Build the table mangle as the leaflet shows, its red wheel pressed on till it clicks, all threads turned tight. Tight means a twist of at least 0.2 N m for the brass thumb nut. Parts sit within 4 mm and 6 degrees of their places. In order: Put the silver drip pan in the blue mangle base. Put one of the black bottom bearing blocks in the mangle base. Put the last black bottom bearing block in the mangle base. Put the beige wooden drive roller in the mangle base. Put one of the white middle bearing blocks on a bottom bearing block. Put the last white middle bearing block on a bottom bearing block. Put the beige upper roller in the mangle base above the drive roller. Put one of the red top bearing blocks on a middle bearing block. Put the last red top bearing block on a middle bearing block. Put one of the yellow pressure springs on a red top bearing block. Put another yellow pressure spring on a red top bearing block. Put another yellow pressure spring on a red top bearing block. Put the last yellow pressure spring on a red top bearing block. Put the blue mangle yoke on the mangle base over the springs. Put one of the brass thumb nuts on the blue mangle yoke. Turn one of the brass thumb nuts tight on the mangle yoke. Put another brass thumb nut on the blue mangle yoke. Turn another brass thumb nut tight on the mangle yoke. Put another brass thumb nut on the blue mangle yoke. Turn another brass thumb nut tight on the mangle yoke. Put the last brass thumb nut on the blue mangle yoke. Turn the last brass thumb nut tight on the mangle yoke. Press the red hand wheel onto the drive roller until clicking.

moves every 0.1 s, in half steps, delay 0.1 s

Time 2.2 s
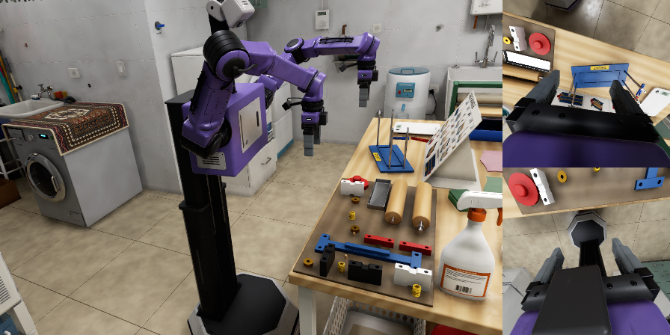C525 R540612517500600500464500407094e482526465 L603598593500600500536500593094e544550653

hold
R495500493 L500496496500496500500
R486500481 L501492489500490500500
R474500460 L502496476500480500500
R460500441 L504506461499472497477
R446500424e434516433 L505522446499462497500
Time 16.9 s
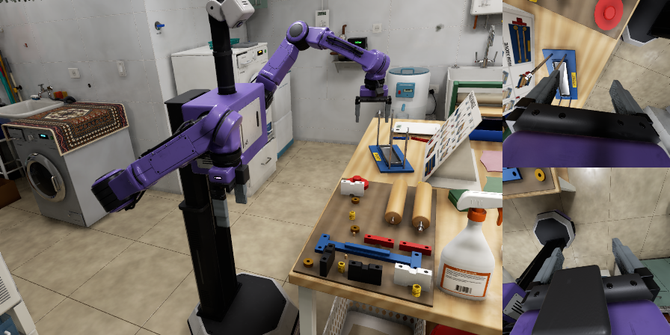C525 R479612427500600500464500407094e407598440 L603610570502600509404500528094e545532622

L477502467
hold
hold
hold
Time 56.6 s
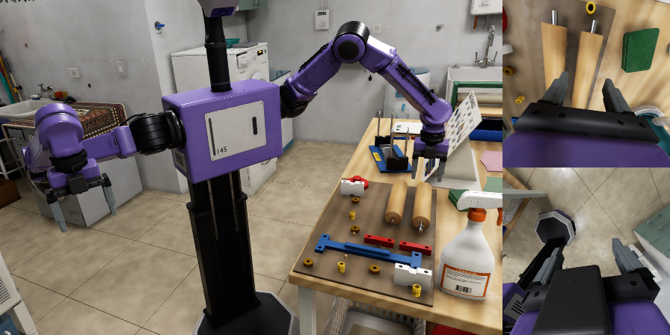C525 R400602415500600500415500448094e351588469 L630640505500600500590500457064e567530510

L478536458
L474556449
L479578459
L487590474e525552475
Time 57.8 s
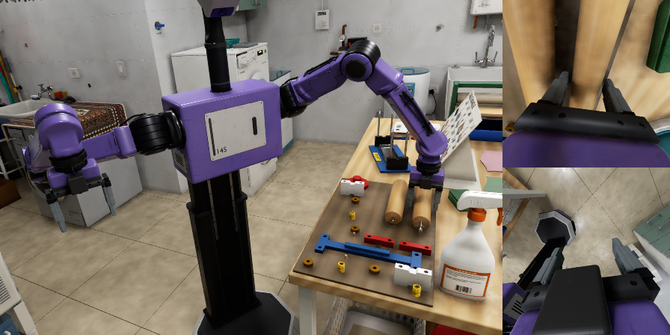C525 R400602414500600500415500448094e351588469 L626661497500600500590500457064e572542503

hold
hold
hold
hold
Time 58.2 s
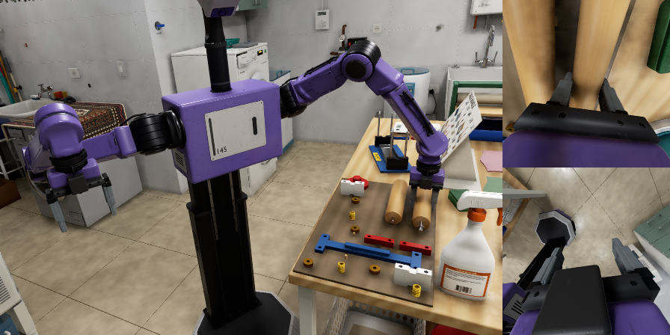C525 R400602415500600500415500448094e351588469 L626662497499600500590501457049e572542503

hold
L500480500
L502460501
L502426505498496499500
L501398510500494500500e456440512
L499372522501492498500e448430519
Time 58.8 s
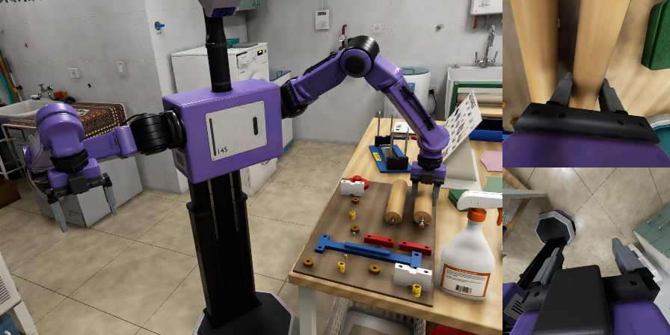C525 R401602414500600500415500448094e351588469 L626655497499600500590500457049e571539504

L502360538500492500500e444428526
L506360556500490500500e448428540
L508368576500490500500
L510380593500488500500
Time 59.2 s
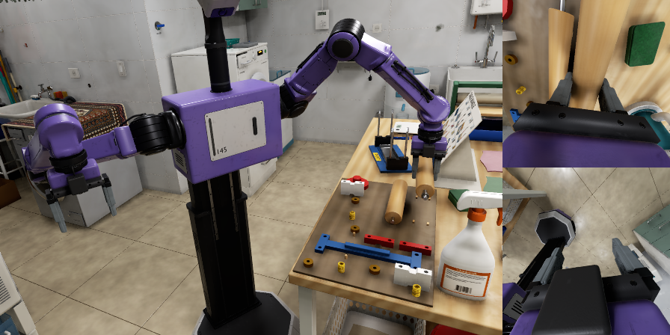C525 R400602414500600500415500448094e351588469 L627635503500600500592500462049e563528508

L511390607502490501500
L512404619502490501500
L513416629502490501500e489464556
L513430638500488500500e497472555
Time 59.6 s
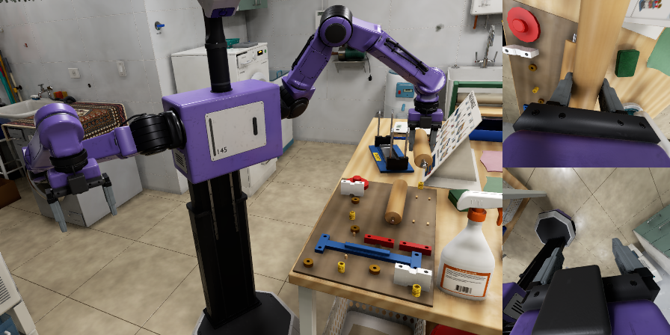C525 R400602415500600500415500448094e351588469 L628618519500600500594500467049e558519517

L514442643500488500500
L515454646500488500500
L516462648502490501500e520492559
L515472650503490499500e529502543
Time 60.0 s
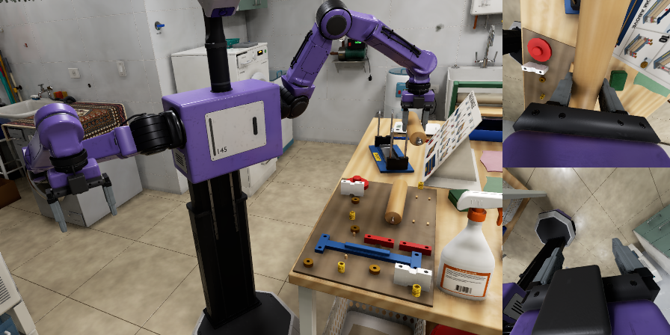C525 R400602415500600500415500448094e351588469 L631609542499600499596500473049e558515527

L514480652503490499500e535508540
L516488653501490498500e544516536
L516496653500490500500e550524542
L516504653503488499500
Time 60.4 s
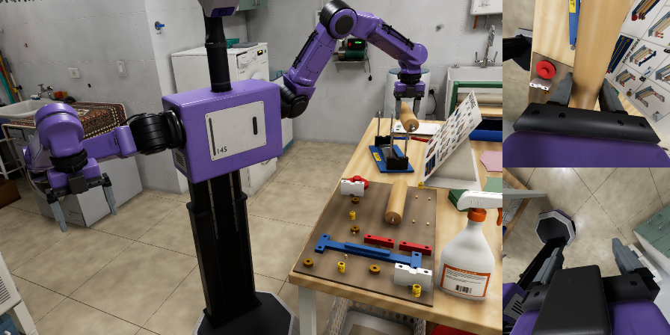C525 R400602415500600500415500448094e351588469 L633607565499600499598501478049e563515534

L516512653503488499500e558536555
L516524648503488499500e564542558
L514538643503490499500e564550566
L513562624503492499500e561554568
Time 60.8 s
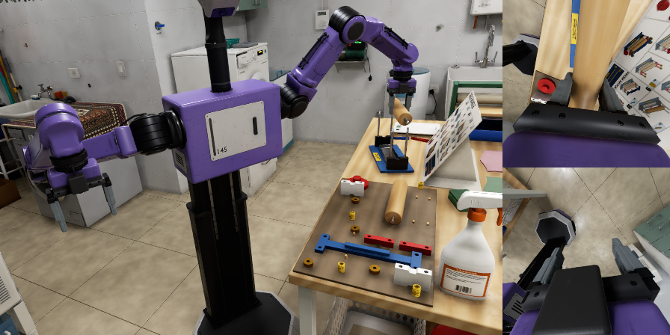C525 R400602415500600500415500448094e351588469 L635610589499600499599501484049e572520543

L510588602503494499500e555558565
L505614565501496498500e551560552
L502628533
L500624512
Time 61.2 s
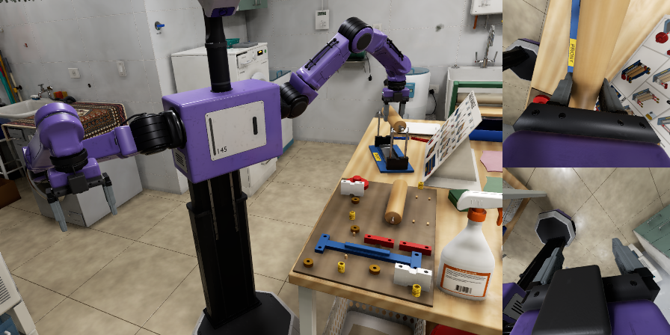C525 R401602415500600500415500448094e351588469 L637625604499600500599501487049e581529553

L499608502
L498582499
L498556499
L498532499
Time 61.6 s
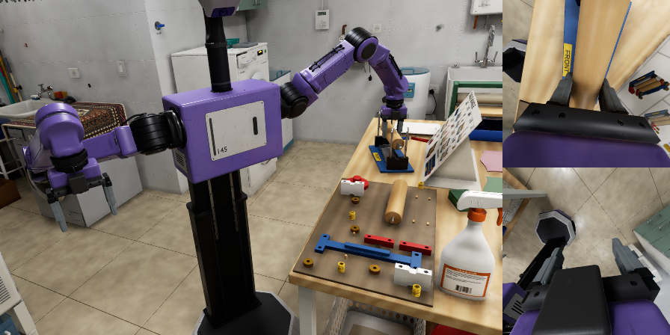C525 R401602415500600500415500448094e351588469 L637642605499600500599501487049e586538558

L499516497
hold
L498500499
hold
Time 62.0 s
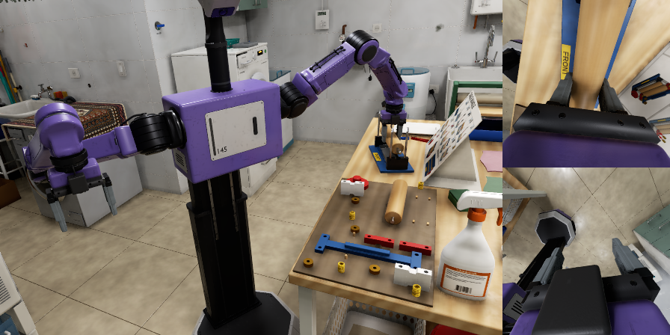C525 R401602415500600500415500448094e351588469 L637646605499600500599501487049e588540559

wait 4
L498494499
L497494498
hold
hold
L498494499
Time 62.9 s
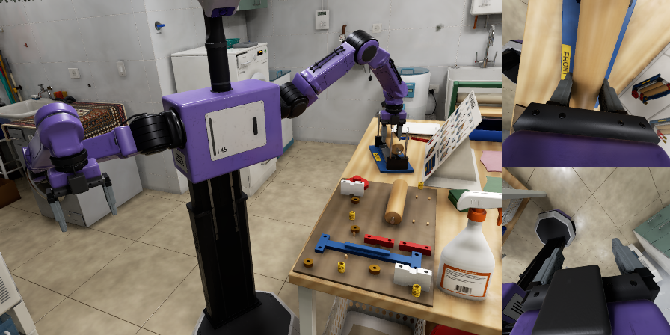C525 R401602415500600500415500448094e351588469 L637646605499600500599501487049e588540559

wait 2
L498506499
L498518499500498500500
L498524499
L498524499
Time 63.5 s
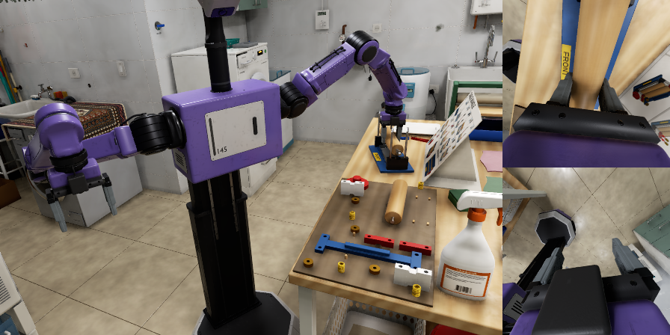C525 R400602415500600500415500448094e351588469 L636647605499600500599501488049e588540559

L500520500
L498518499
L498518499
L498516499
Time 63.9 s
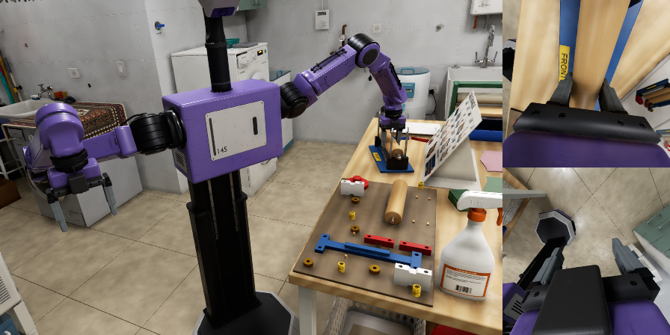C525 R401602415500600500415500448094e351588469 L637652605499600500599501488049e589543560

hold
hold
L498498499
hold
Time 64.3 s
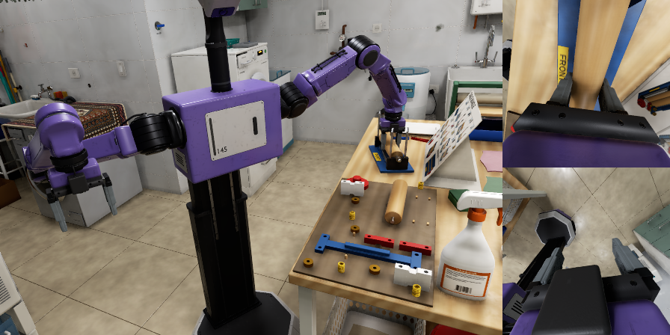C525 R401602415500600500415500448094e351588469 L637654605499600500599501488049e590544561

hold
L498498499500500500510
L498498499500500500509
hold
hold
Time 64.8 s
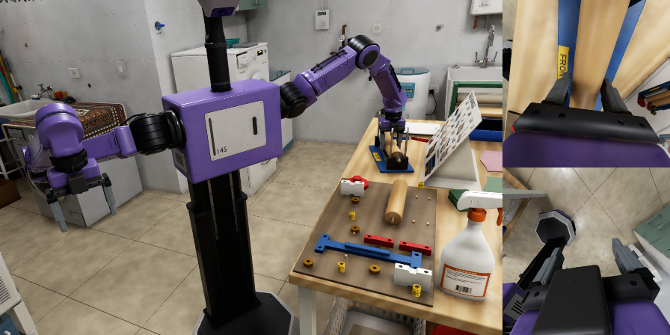C525 R400602415500600500415500448094e351588469 L636654605499600500599501488058e590544561

L500492500
L502476501
L500450500
L498422499502500501500e482460471
L497398494504500500500e473446458
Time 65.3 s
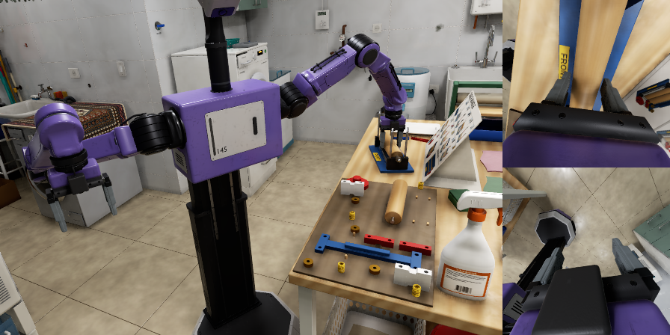C525 R400602415500600500415500448094e351588469 L637651605499600500599501488058e589542560

L494380483507500499500e465436444
L488376464507500499531e456430432
L483378445509500500500
L477390426509500500500
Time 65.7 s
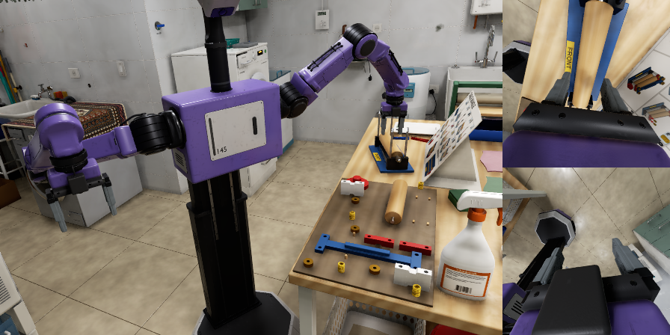C525 R400602415500600500415500448094e351588469 L636634602500600503599500488059e584533553

L472404407510500499500
L467422390509500500500
L465436382509500500500e427464393
L463452374509500500500e425476392
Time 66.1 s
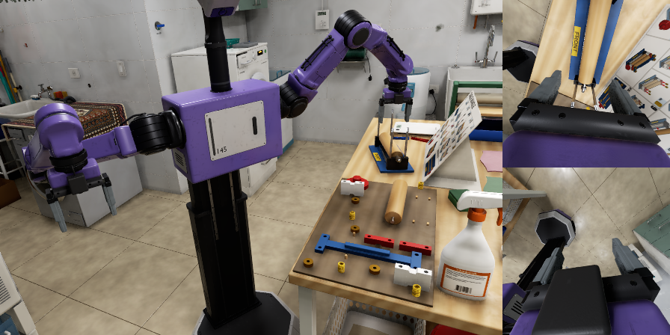C525 R400602415500600500415500448094e351588469 L632617589501600509599500488089e574523538

L462466371509500500500e424486394
L459478367509500500500e421492399
L460486366509500500500e420500405
L459494365509498500500e420508410
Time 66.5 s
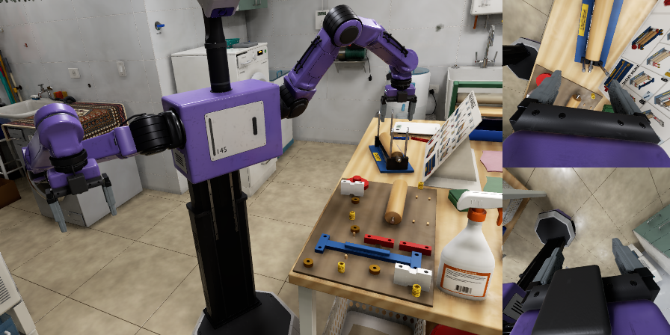C525 R400602415500600500415500448094e351588469 L627610569502599514599500488089e562520521

L459500365509498500500e420514417
L461506373509500500500e427518425
L464510384506500501500e434520438
L471510404504500500500
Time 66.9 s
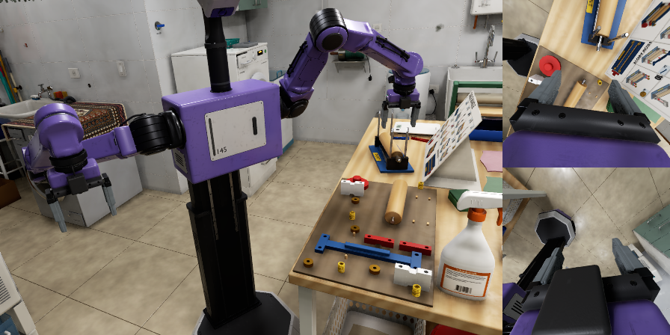C525 R400602415500600500415500448094e351588469 L621609548502598519599500489089e549521507

L479510427
L486506451
L492504473
hold
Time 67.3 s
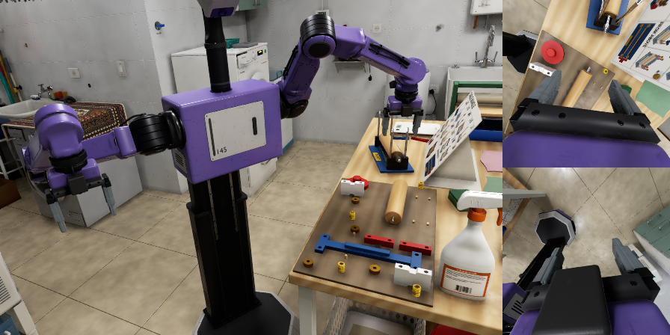C525 R400602414500600500415500448094e351588469 L617611535503598522599500489089e542524500

hold
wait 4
L502502501
hold
hold
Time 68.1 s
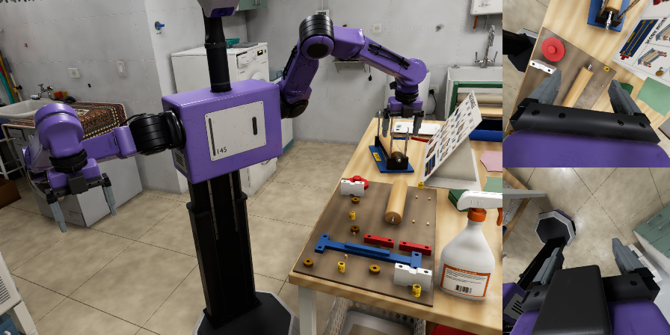C525 R400602415500600500415500448094e351588469 L617611534502598521599500489089e541524500

hold
hold
B500500496
B500500484
B500500466
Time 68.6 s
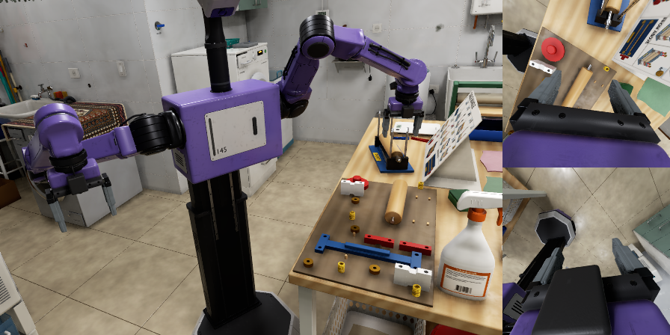C525 R400602415500600500415500448094e350588469 L617611533502598521599500489089e542524500

R497500501 L499498497 B500500449
L497498496 B500500437
R495500502 B500500431
B500500431
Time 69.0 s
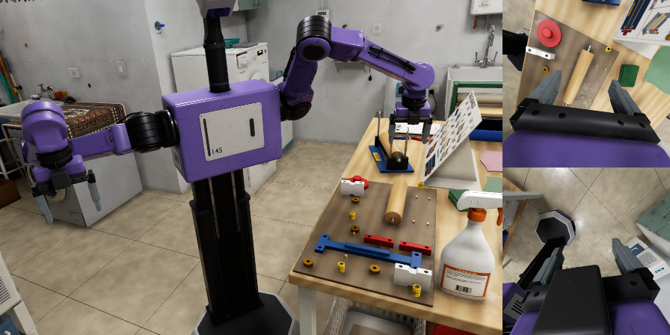C525 R386602424500600500409500459094e343588484 L616611513505598521597500476089e537524490

B500500437
B500500448
B500500463
R503500499 B500500481
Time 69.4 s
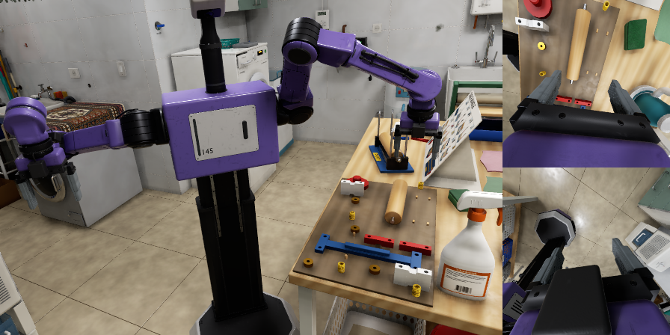C525 R367602440500600500403500477094e337588507 L610611486509598520591500459089e529524478

R504500497 L502500501
L503502504
hold
L501500503
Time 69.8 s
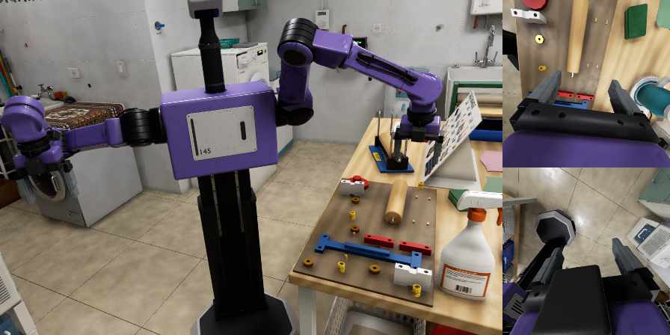C525 R365602444500600500402500480094e337588512 L609611481509598519590500456089e527524475

hold
hold
hold
hold
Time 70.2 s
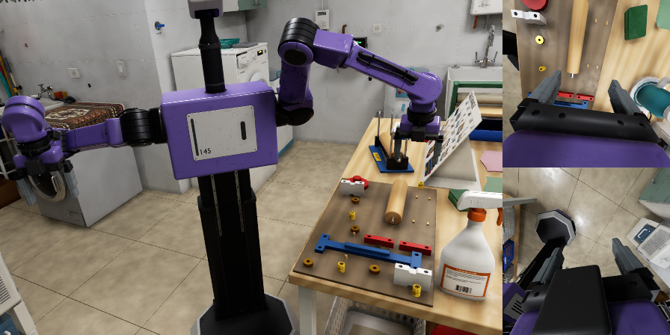C525 R365602443500600500402500480094e337588511 L609611482509598519590500456089e527524476

L495496484
L487492465503500499500e486498501
L477480439505500498500e479492509
L468470418506500497500e479486518
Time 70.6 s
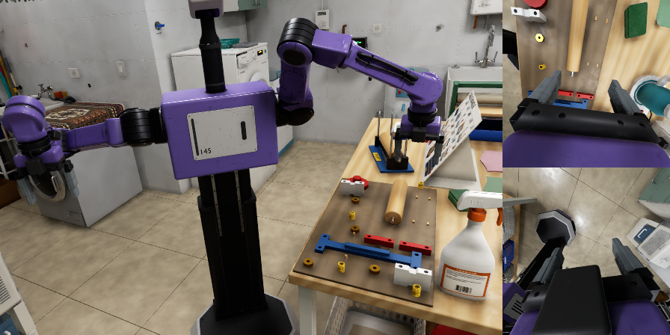C525 R365602443500600500402500480094e337588511 L608610479509598520590500456089e526524476

L461460401509500496500e482480524
L458452387509500496500e492478527
L454446381510500494500e502480524
L455444376510500494500e512488516
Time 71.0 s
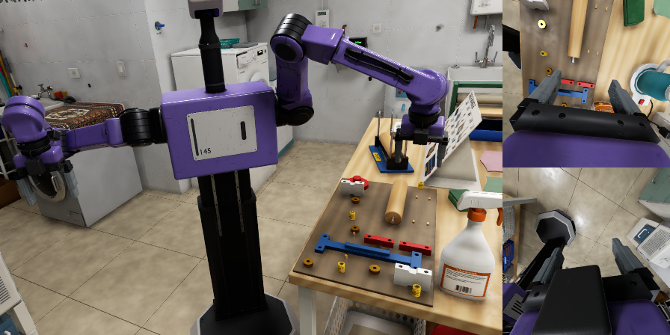C525 R365602443500600500402500480094e337588511 L602604463512596525590500456089e523521479

L455446376510500494500e515498502
L454448373509498496500e523508488
L452452373509498496500e529518477
L452458373509498496500
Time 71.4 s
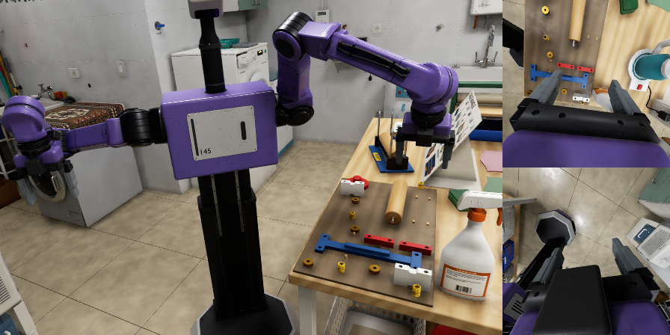C525 R365602443500600500402500480094e337588511 L595595443515594530590500456089e525520480

L452470373509500496500
L454488373507500495500
L461530393506500497500
L470574422
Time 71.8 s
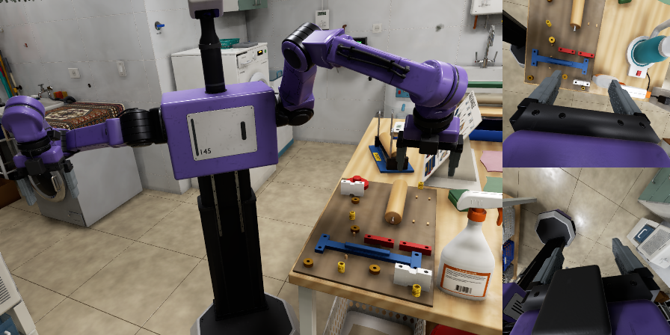C525 R365602443500600500402500480094e337588511 L588591423517592535590500457089e530527473

L482614454503500499500
L491634479
L497646494e491556463
L500648500
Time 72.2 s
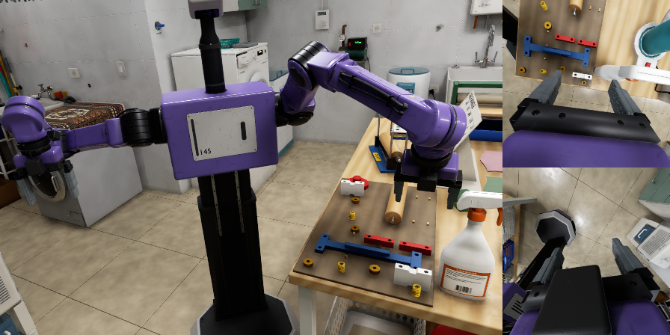C525 R365602443500600500402500480094e337588511 L585607415518591537590500457089e532536465

L502648501
L502644501
L502630501
L499612502
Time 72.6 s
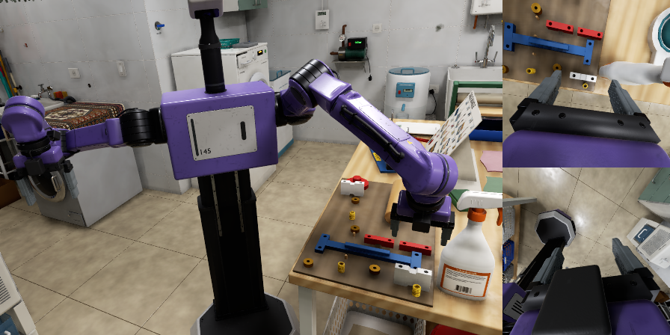C525 R365602443500600500402500480094e337588511 L585630415518591537590500457089e532546460

L499584502
L499560502
L500538500
L500522500
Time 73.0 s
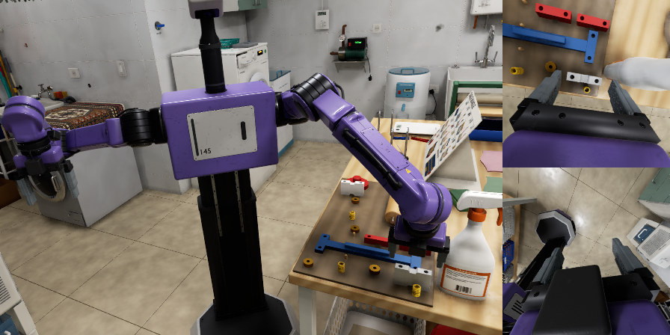C525 R365602443500600500402500480094e337588511 L585644415518591537590500457089e534554457

hold
hold
hold
hold
L499518502
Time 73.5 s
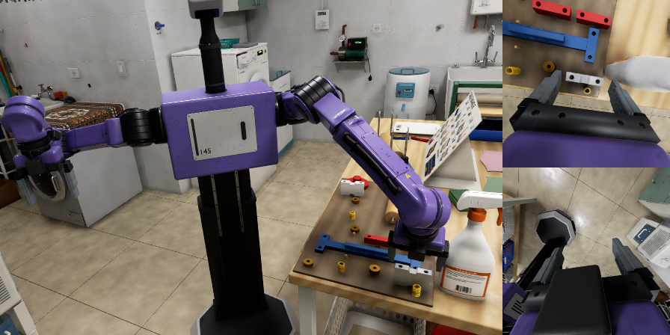C525 R365602443500600500402500480094e337588511 L585646415518591537590500457089e534555456

L499536502
L501554503
L501558503e503538490
L500548500e500534491
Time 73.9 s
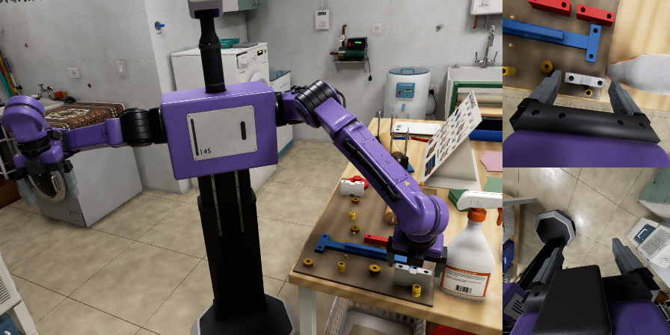C525 R365602443500600500402500480094e337588511 L584651415518591537590500457089e534557455

L500534500
L500518500
hold
hold
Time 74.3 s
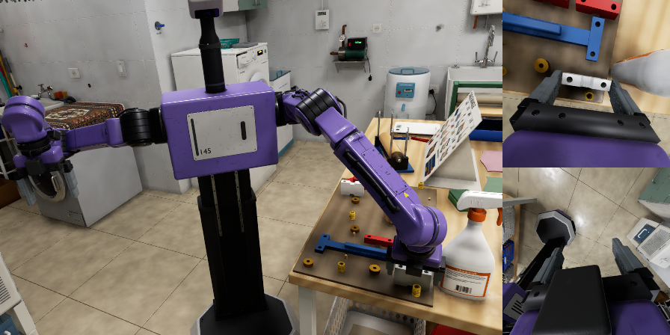C525 R365602443500600500402500480094e337588511 L584657415518591537590500457089e535562454

L500502500499500502482
hold
hold
hold
hold
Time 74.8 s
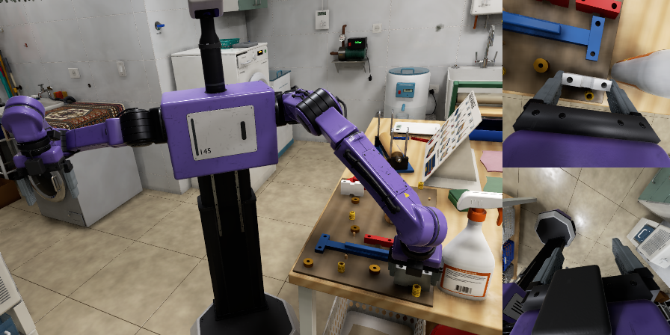C525 R365602443500600500402500480094e337588511 L585657415517592536590500457079e535562454

hold
L500482500
L500460500
L500428500
L499402502
L499378502
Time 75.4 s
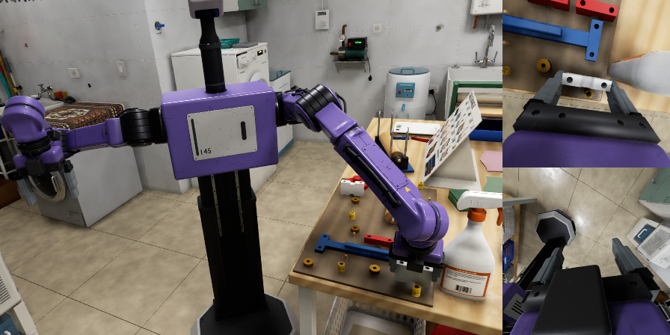C525 R365602443500600500402500480094e337588511 L585652415517592536590500457079e534559455

L501362503
L502354501e486430529
L502350501
L500348500
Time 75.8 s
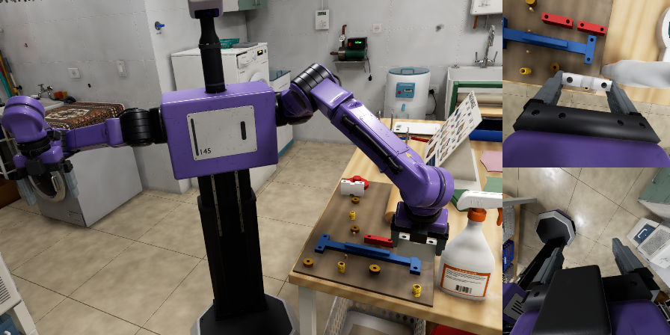C525 R365602443500600500402500480094e337588511 L584632415517592536590500456079e532547459

L501348503
L507354516503502499500
L518368538503504499500
L534400571501508498500e482434549
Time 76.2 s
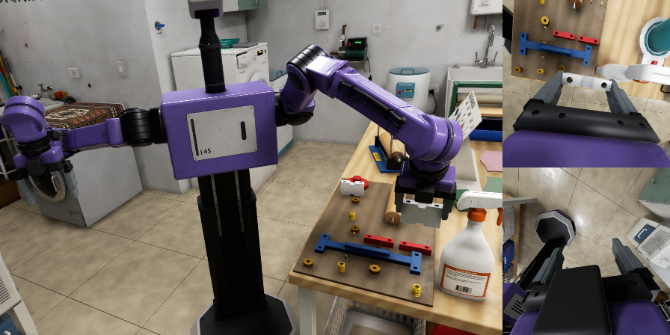C525 R365602443500600500402500480094e337588511 L585608416517592536590500456079e531537465

L546434601500510500500e475432557
L554468624500510500500e474436559
L559490633502510501500e480444557
L561508637502510501500
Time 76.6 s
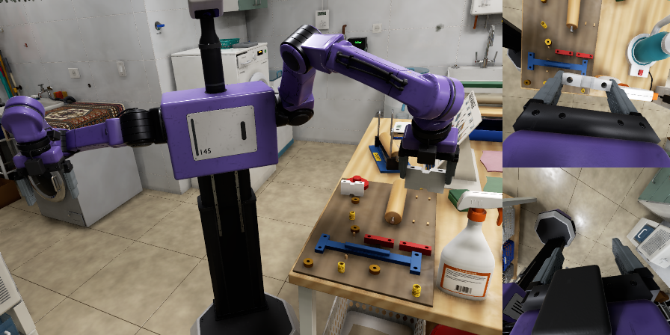C525 R365602443500600500402500480094e337588511 L591595429519592535588500452079e528526473

L562518635500512500500
L562524635501512498500
L560526634501512498500
L554524624501510498500
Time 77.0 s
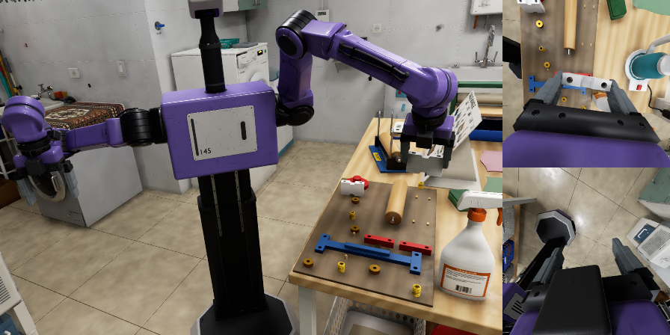C525 R365602443500600500402500480094e337588511 L600597450521592534585500447079e527519482

L549522610500510500500
L537516585e511486522
L528512561e508492514
L516506537e504498505
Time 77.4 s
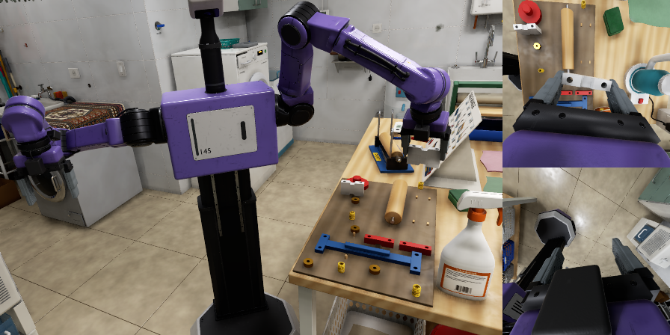C525 R365602443500600500402500480094e337588511 L608601468523592532582500443079e529514488

Le503500504
hold
hold
hold
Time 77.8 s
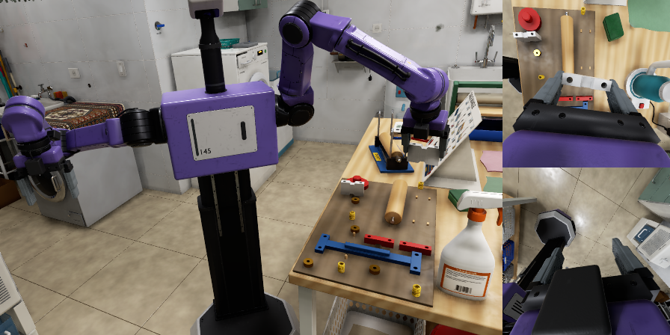C525 R365602443500600500402500480094e337588511 L610602473523592533582500442079e530514489

hold
B500500507
B500500519
L502500501 B500500534
R503500499 L503500502 B500500546
